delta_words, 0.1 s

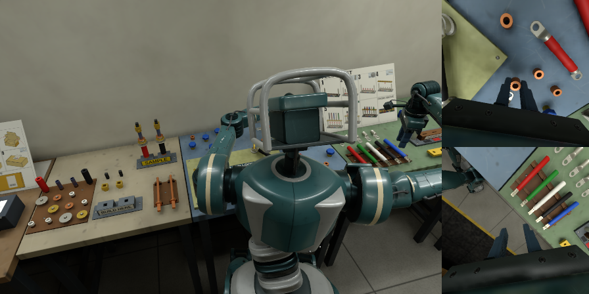R 644 638 797, 0 100 1, 32 -1 95, 33. L 268 775 1017, 0 100 1, 75 0 67, 20. Base. Camera 822, -3 62 79, 100 6 0

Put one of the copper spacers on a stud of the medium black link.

R left 1 up 1 tipaway 0 L left 52 up 21 near 13 tipnear 1 close 9 B500500500
